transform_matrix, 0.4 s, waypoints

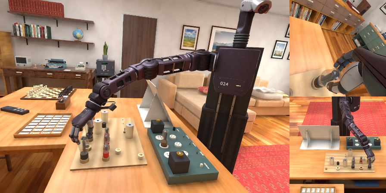R 633 -475 910, 0 0 -100, 98 -19 0, 34, tips 12 15 105, 20 63 106, 5 62 106, -8 34 55, -18 33 50. Base. Camera 1006 -31 1259, -85 -44 -28, -48 87 8
matrix: 0.189 0.982 0.000 0.633 0.982 -0.189 0.003 -0.475 0.003 0.000 -1.000 0.910; gripper: 0.034; thumb: 0.012 0.015 0.105; index: 0.020 0.063 0.106; middle: 0.005 0.062 0.106; ring: -0.008 0.034 0.055; little: -0.018 0.033 0.050
base: 0.000 0.000 0.000

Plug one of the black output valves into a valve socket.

matrix: 0.189 0.982 0.002 0.633 0.982 -0.189 0.002 -0.475 0.003 0.001 -1.000 0.906; gripper: 0.014; thumb: 0.012 0.017 0.105; index: 0.020 0.055 0.106; middle: 0.005 0.054 0.106
